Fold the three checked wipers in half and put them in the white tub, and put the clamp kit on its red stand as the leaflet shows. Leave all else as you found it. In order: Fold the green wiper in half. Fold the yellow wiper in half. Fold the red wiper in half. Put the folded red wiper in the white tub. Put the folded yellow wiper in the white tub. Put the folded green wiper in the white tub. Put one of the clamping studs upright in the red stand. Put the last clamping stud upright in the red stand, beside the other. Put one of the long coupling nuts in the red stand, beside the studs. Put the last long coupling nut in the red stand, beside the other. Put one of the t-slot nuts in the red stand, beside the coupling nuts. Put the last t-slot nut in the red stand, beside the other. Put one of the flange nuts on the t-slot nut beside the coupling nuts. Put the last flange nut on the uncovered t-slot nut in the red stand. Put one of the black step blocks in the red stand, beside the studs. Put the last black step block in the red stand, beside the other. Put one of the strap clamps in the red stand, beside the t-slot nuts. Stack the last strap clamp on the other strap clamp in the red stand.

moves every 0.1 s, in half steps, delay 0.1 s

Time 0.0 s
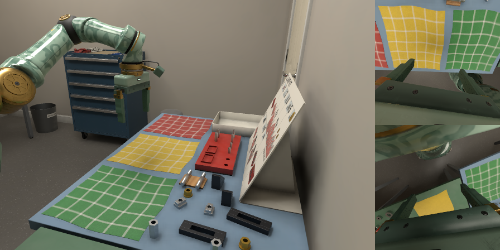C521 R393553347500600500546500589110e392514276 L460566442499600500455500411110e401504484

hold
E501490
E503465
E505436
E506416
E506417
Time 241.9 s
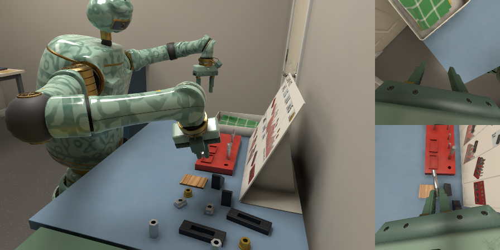C521 R513582411522585548597478495010e431540363 L522575556500600500409500458055e479531614

R504488516478482490500
R504488516477482488500
R503488514477482488500e517484502
R505488513477482488500
R505488513477482488500
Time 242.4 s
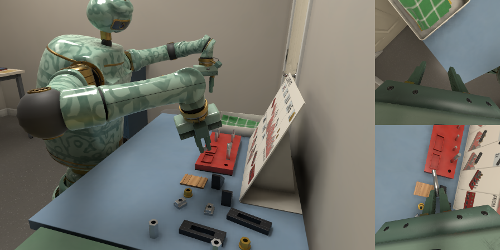C521 R514580415524591533594469517010e436537364 L522575556500600500409500458055e479531614

R504488516477482488500
R504486516479482487500
R506486515480482489500
R506488515478482490500
R506488515477482488500
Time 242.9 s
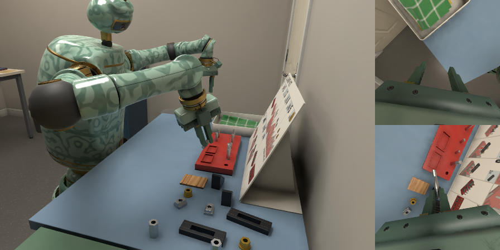C521 R516576419530593519585464539010e441534365 L522575556500600500409500458055e479531614

R508488514477482488500
R510490513477482488500
R511496512477480488500
R514500513477480488500
R516504512477482488500
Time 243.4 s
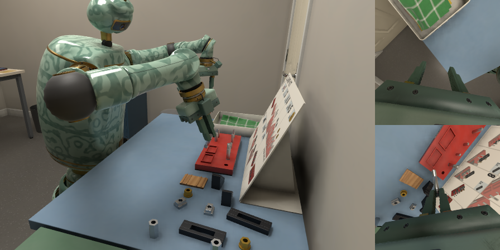C521 R519574423539592504572467560010e447530368 L522575556500600500409500458055e479531614

R516504512477482488500
R518504511477482488500
R518504511477482488500e525484516
R519504512477480488500
R519504512477480488500
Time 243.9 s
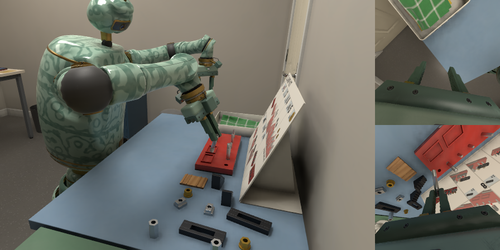C521 R524576426549587492557475578010e454527371 L522575556500600500409500458055e479532614

R519504512477482488500
R519504512477482488500
R519504512477480488500
R519504512477480488500
R516504512477482488500
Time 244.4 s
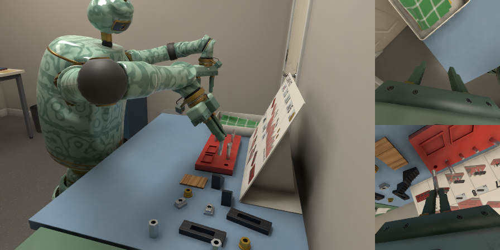C521 R529577429560578484540488591010e460525375 L522575556500600500409500458055e479532614

R515506510478482490500
R509510508487488494500
R504514507
R502516503499500498500
R501518502
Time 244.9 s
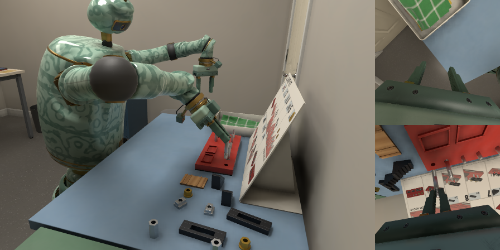C521 R533580432568571481528499596010e464525378 L522575556500600500409500458055e479532614

R499518503
R498516501
R498508501
R498502501
hold
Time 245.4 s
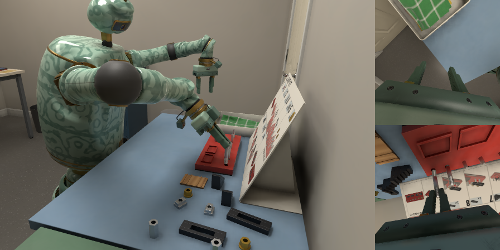C521 R533584432568570481528499596010e466527379 L522575556500600500409500458055e479532614

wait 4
R499500498
hold
R499500498
R499502498
R497504499
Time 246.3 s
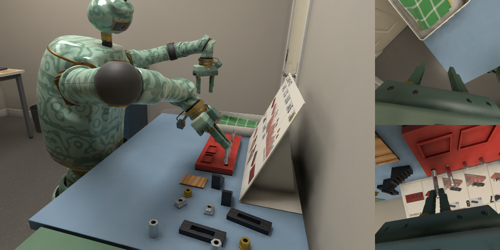C521 R533584432568570481528499596010e466527379 L522575556500600500409500458055e479532614

R498506501
R498506501
R500498500
hold
hold
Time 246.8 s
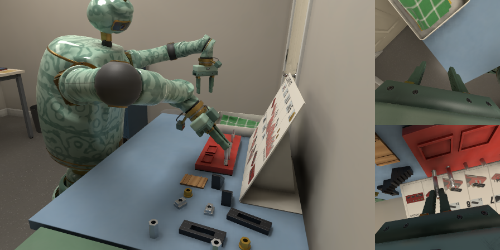C521 R533585432568570480528499596010e466527379 L522575556500600500409500458055e479532614

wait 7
R500500500
hold
R500504500
R499506498
R497506499
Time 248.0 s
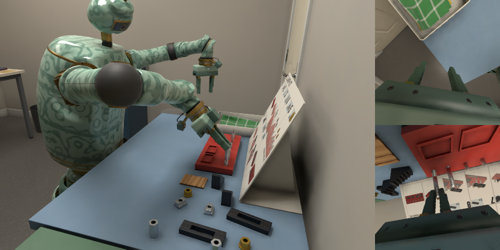C521 R534586432568570480528499596010e466528379 L522575556500600500409500458055e479532614

R498504501
R498504501
R498506501
R498506501
R498504501
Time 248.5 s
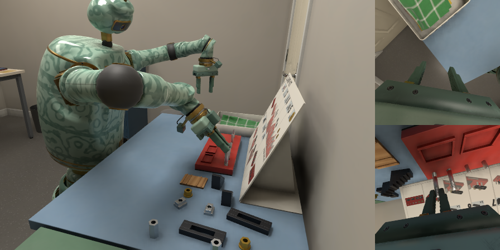C521 R534588432568570480528499596010e466528379 L522575556500600500409500458055e479532614

R497504499
R497504499
R498506501
R498506501
R498506501
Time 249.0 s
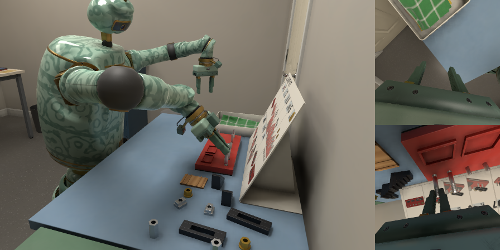C521 R534589432568570481528499596010e467529379 L522575556500600500409500458055e479532614

R497504499e501494502
R497506499e503490505
hold
R500500500
hold
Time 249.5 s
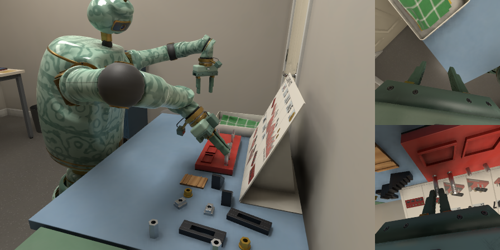C521 R534590432569570480528499596010e467528380 L522575556500600500409500458055e479532614

hold
hold
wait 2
R497500499500500500514
hold
hold
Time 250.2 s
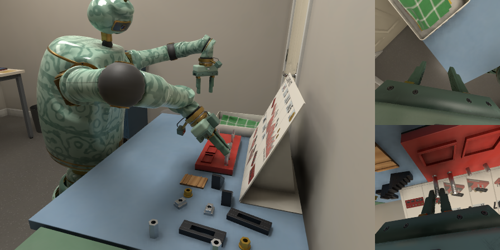C521 R534590432568570480528499596025e467528380 L522575556500600500409500458055e479532614

hold
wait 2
R492488502
R486480503
R484476504
R484476504
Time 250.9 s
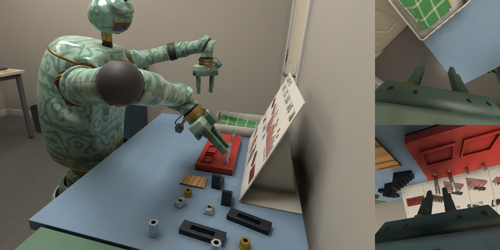C521 R532587432568570480528499596024e466527379 L522575556500600500409500458055e479532614

R482476501
R479476496501502502500
R476480486508508507500
R473484476514516513503
R471486468517518513500
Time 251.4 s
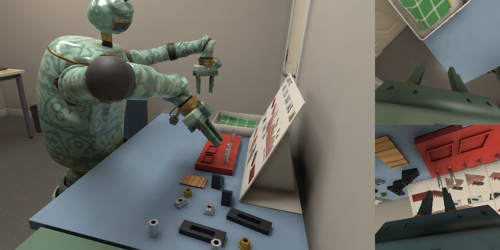C521 R526582431565573481532496595027e462524377 L522575556500600500409500458055e479532614

R469486462517520513500
R468486461518520515500
R469486462518520515504
R469486462518520515500
R469486462518518515500
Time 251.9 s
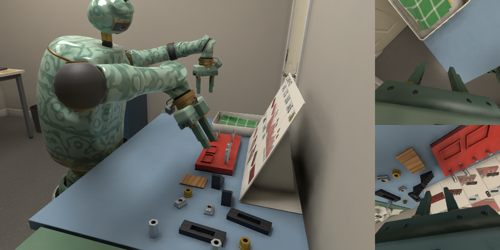C521 R518578421551584483550487586031e451526370 L522575556500600500409500458055e479532614

R467488459517518513500
R465492455517520513500
R464498449515522514500
R461504439512524516500
R460510433510524517500
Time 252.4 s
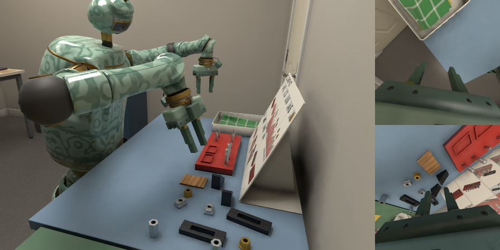C521 R509576408537592489567482572031e437532365 L522575556500600500409500458055e479532614

R459512429510524517500
R459512429508524518500
R458512427508524518500
R459514429508524518500
R457514428508526518500
